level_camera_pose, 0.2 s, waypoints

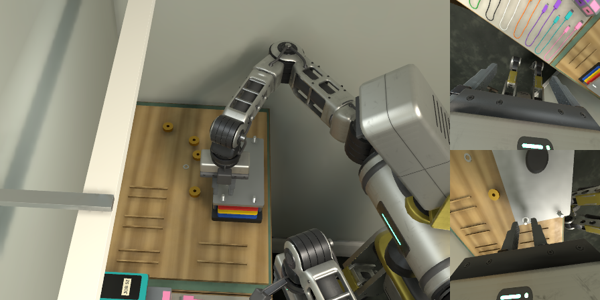R 42 1163 859, 0 100 0, 100 0 -4, 25. L 164 1028 487, 0 100 0, -31 0 95, 110. Base. Camera 2103, 3 76 65, 100 -4 0
R511791465500600500600500496025 L541757372500600500469500595110 B500500500

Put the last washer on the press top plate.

R510790466500600500600500496025
